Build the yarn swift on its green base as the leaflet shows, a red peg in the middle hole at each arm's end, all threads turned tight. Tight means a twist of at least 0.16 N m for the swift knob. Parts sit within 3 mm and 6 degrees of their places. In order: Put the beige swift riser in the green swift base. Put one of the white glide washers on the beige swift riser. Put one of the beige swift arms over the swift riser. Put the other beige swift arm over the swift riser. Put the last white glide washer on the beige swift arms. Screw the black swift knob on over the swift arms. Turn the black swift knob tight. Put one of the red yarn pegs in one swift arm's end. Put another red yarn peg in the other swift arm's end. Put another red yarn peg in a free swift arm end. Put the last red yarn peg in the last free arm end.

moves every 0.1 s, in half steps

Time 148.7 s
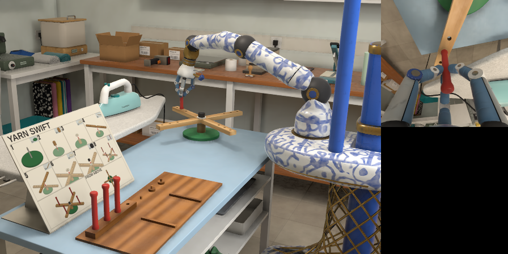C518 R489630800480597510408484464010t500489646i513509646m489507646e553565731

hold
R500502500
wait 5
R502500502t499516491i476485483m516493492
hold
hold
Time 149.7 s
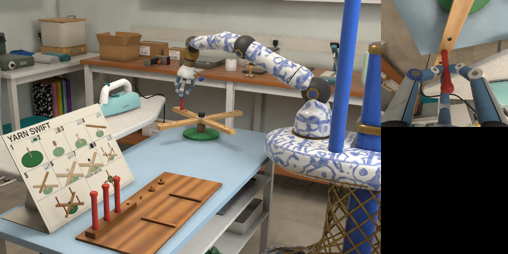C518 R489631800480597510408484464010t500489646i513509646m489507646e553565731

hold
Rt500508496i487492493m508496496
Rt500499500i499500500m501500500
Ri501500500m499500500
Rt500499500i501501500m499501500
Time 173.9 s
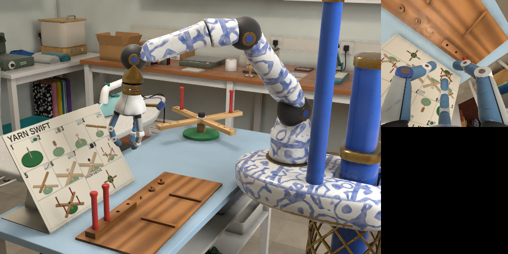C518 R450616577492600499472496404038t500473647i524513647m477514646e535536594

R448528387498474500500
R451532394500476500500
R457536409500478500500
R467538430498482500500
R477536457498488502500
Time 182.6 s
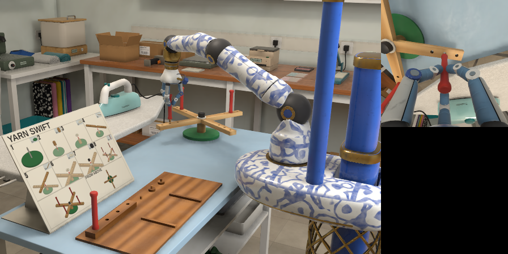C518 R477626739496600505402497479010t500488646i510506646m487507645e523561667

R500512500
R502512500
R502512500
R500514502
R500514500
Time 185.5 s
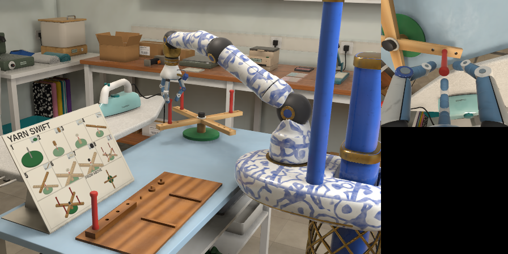C518 R477619739496600505402497478038t500473646i524513646m476514646e524560667

R489438443500486502500e500452449
R482450412500482502500
R476462388502478502500
R475476378502476502500
R476482374500476502500
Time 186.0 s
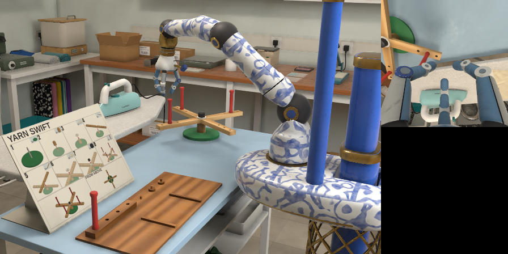C518 R472608716492600506408495462038t500473646i524513646m476514646e526543647

R476488374500478500500
R474490372500478500500e524460423
R474494372500478502500e525466429
R474496374500476502500
R474498374500476502500
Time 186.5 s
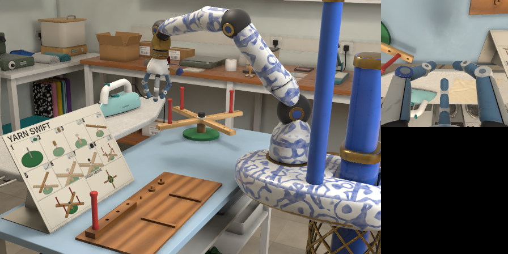C518 R464606682489599506418494443038t500473646i524513646m476514646e533532628

R474500372498476500500
R474502374498476500500
R474502374500476502500
R474502372500478502500e516494457
R474504372498478502500e508498458
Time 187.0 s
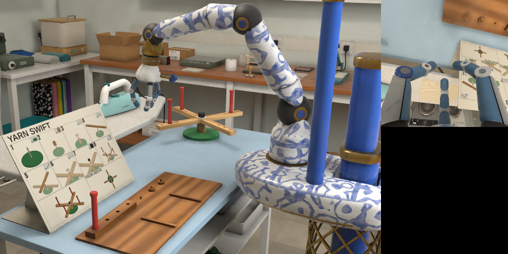C518 R457606649486599504432494427038t500473646i524513646m476514646e539528616

R472506375498476502500e504502461
R475508376501476504500
R474508372501476504500
R474508372498476502500
R472510375498476502500
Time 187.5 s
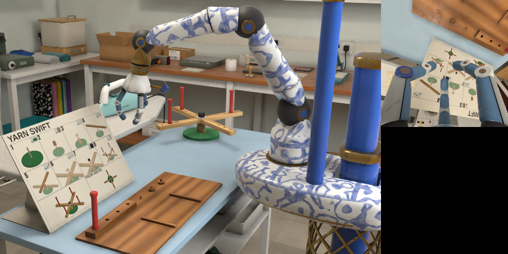C518 R449608616484599501449492414038t500473646i524513646m476514646e539530606

R475512376498478502500
R474514374499476504500e483526456
R474514374499476504500e478530453
R474516374499476504500e475534455
R474518374499476504500e471540456
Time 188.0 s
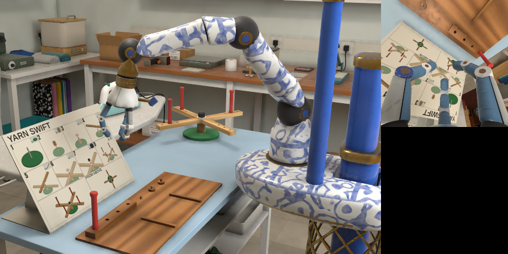C518 R442611583482598497469491405038t500473646i524513646m476514646e533537595

R474524374499476504500e469548456
R474526374496476503500e467556457
R475530380496478503500
R476536388499478504500
R481540406499480504500
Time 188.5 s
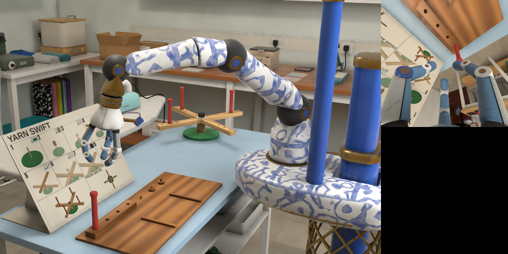C518 R435619551481598493489490401038t500473646i524513646m476514646e524554583

R485542428496484503500
R489540455496488503500
R493534479498492502500
R497518492
hold
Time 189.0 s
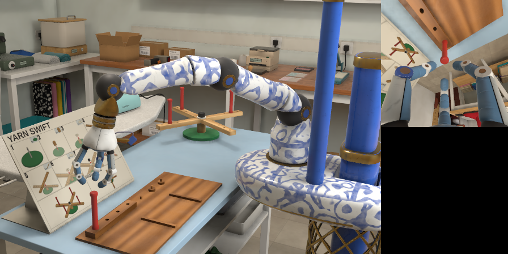C518 R432628540481598490499489401038t500473646i524513646m476514646e519564579

hold
hold
R498522500
R498546498
R498564498
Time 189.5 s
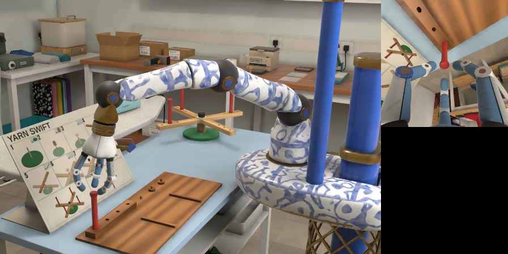C518 R432634540481598489499489401038t500473646i524513646m476514646e519565579

R500566500
R500556502
R500542502
R500522500
hold
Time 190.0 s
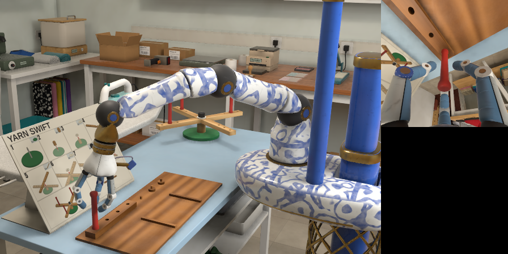C518 R432645540480597489499489401038t500473646i524513646m476514646e518568578

R502500500
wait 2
Rt500502500i498499500m502499500
Rt500505500i496498500m504498500
hold
Rt500505500i496498500m504498500
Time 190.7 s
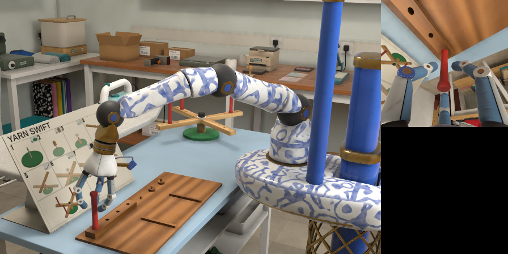C518 R432645540480597489499489401031t500477646i521512646m479512646e518568578

Rt500505500i496498500m504498500
Rt500505500m504498500
Rt500505500i496498500m504498500
Rt500505500i496498500m504498500
Rt500505500i496498500m504498500
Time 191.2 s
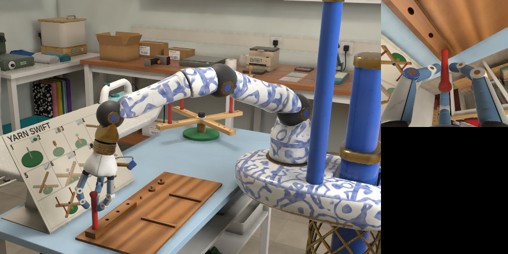C518 R432645540480597489499489401019t500484646i516509646m484509646e518568578

Rt500505500i496498500m504497500
Rt500505500i496498500m504497500
Rt500501499i499499499m501499499
Rt500506496i491495495m509495495
Rt500512492i484490489m517490489
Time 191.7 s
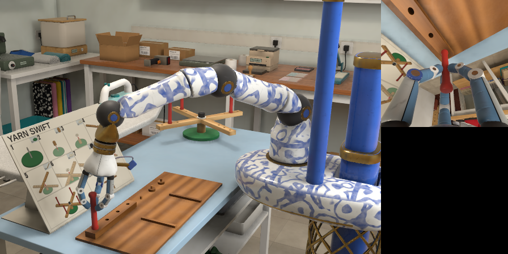C518 R432645540480597489499489401013t500488646i514508646m487508647e518568578

Rt500517490i479488486m521488486
Rt500515492i480488487
hold
hold
R500484500
R500468500
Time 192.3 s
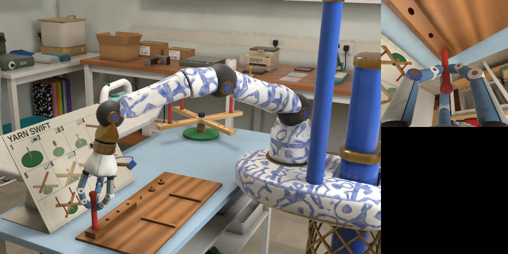C518 R432644540481598489499489401010t500489645i513507645m488507646e518568578

R501458504500502500500
R506456511500506500500
R517452534500512500500e527448506
R529448558500518500500
R544450584500522500500
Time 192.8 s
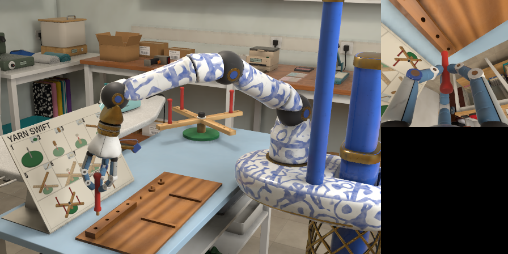C518 R436633546479597491491489401010t500489645i513507645m488507645e523557580

R552456601500526498500
R560460612500528498500
R561466618502530498500
R563470620501530496500m519490488e561434543
R563474618501530496500e557444542
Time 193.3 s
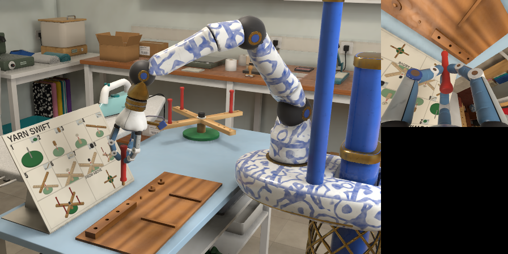C518 R451623574478597495467488406010t500489645i513507645m488507645e540534592

R563478618501528496500e556450546
R563480620501528496500e554456550
R563480620501530496500e555462552
R563482620502530498500e553466552
R565484619502530498500e553470552
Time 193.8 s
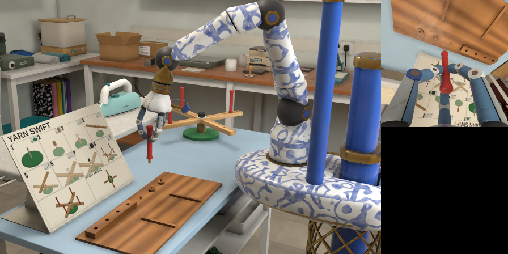C518 R468618605479598500444488418010t500489645i513507645m488507645e555522606

R565486619501530496500
R563486620499530496500
R561488620499528496500
R564488622502528498500
R564488622502530498500
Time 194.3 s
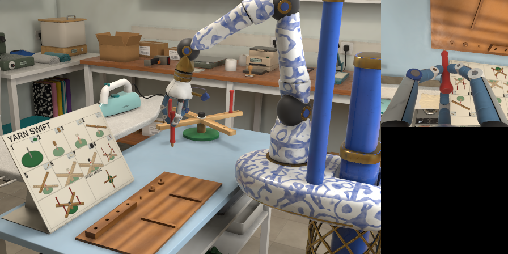C518 R485615636481598505425488435010t500489645i513507645m488507645e569517620

R563490620502530498500
R561492620501530496500
R564492622501530496500
R564492622502530498500
R564494622502528498500
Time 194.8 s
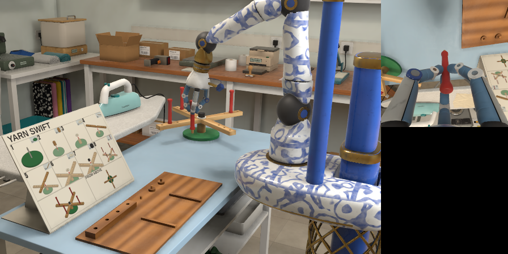C518 R502612667484598509410489458010t500489645i513507645m488507645e577516628

R562496624502528498500
R562498624502530498500
R564498624502530498500e438508490
R564502624502530498500e414514495
R562504622502530500500e405522513
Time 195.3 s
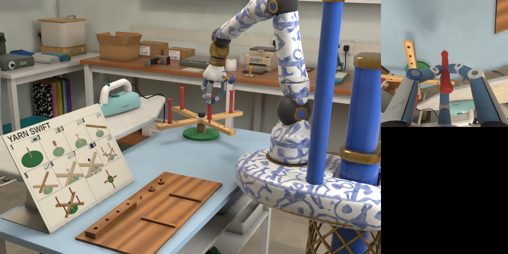C518 R519612698487599511402489482010t500489645i513507645m488507645e565518627

R564510622502530500500e409528537
R561516616502528498500m520491488e420534555
R552526599502524498500e435536561
R541532579502520500500e452534556
R526534553504514499500
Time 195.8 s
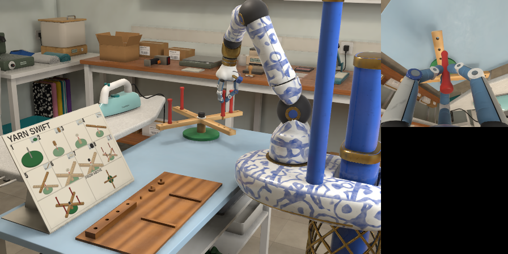C518 R533618724491599512401490505010t500489645i513507646m489507645e546527641

R515530528502510500500
R506520511
R501508504502502500500
hold
R500498500
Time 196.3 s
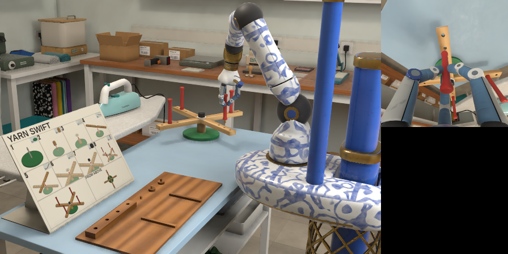C518 R535623728491599514401490510010t500489645i513507646m489507645e544529644

R500500500
R500508498
R497518496500500502500
R498518498
R498514498
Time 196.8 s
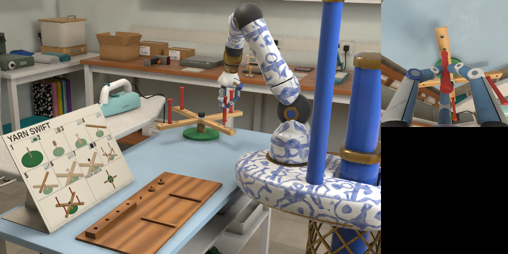C518 R535625728490599514401489510010t500489645i513507646m489507645e544529645

R500512500
R500510500
R500510500
R500512500
R500514500
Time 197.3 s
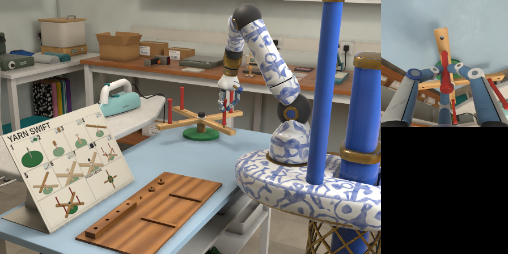C518 R535628728490599514401489510010t500489645i513507646m489507645e543530646

R500514500
R500514500
R500512500
R500508500
hold
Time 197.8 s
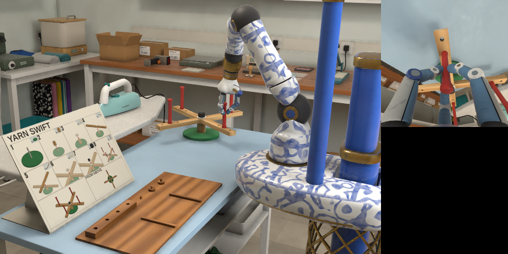C518 R535632728490599514401489510010t500489645i513507646m489507645e542531647

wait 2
Rt500507496i489494494m510495494
Rt500499500i499500500m501500500
Ri501500500m499500500
Rt500499500i501501500m499501500
Rt500498500i501501500m499501500
Rt500498500i502501500m498501500
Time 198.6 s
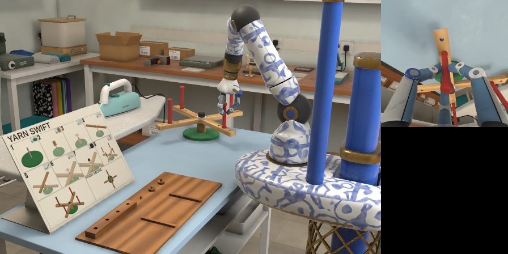C518 R535632728490599514401489510015t500487646i515508646m487509646e542531647

Rt500489500i508505500m492505500
Rt500488500i509505500m491505500
Ri507504500
Rt500495501
hold
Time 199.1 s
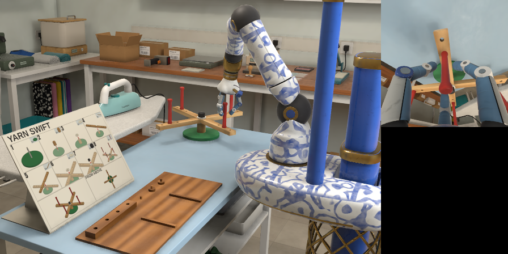C518 R535632728490599514401489510038t500474647i524513646m477514646e542531647

hold
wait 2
R500480500t500494500i505503501m494502501
R500458500t500488500i509506501m490505501
R500442498t500484499i514508500m486508500
R500436498t500482500i516509500m484509500e513486480
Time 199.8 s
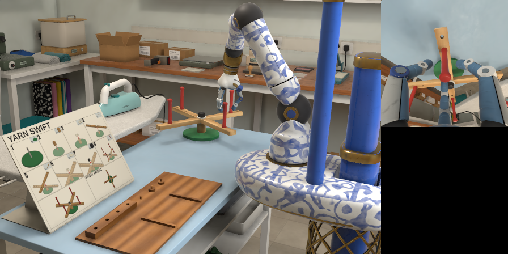C518 R535624728490598514401489510056t500463647i531518647m469518647e544529644

R504432487495498497500t500484500i515508500m485509500
R506430471491496493500i510506500
R510430450487496492500
R512432437487496492500
R514442435487496492500
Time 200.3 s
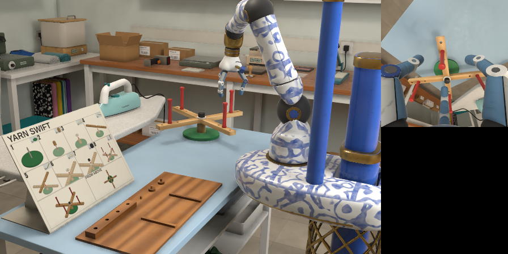C518 R537606718495600507400494508089t500447647i545526647m455526647e553523636

R513458439489496492500
R509482454489498492500
R507500469491498493500
R504506485
R501502494
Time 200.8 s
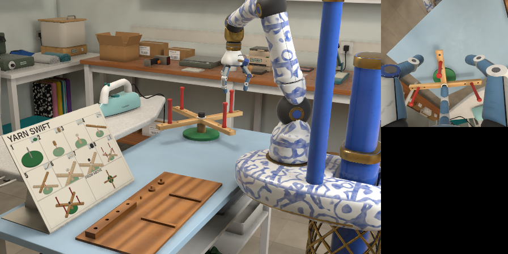C518 R539601708500600500400500506090t500447647i545526647m455526647e560520631

hold
hold
hold
hold
hold
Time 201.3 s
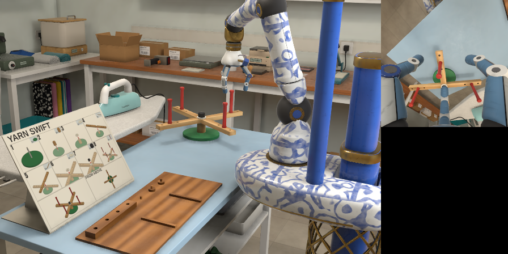C518 R539601707500600500400500506090t500447647i545526647m455526647e560520631

hold
hold
hold
hold
hold
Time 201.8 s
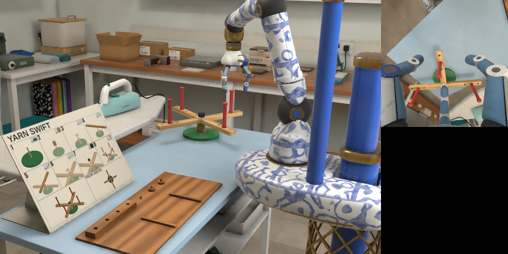C518 R539601707500600500400500506090t500447647i545526647m455526647e560520631

done
